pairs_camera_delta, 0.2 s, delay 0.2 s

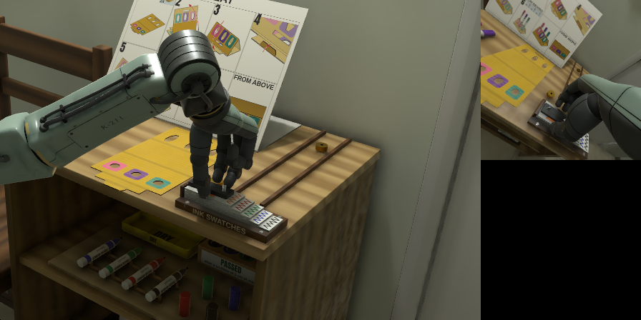R -42 34 1053, -10 89 44, 52 -33 79, 35, tips 20 29 148, 31 84 150, 8 83 149, -13 50 72. Camera 537, 9 -90 -43

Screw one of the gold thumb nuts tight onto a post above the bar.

position x=+5 y=-21 z=-6 thumb thumb_x=+0 thumb_y=+0 thumb_z=+0 index index_x=+0 index_y=-1 index_z=+0 middle middle_x=+0 middle_y=+0 middle_z=+0 ring ring_x=+0 ring_y=-1 ring_z=+8
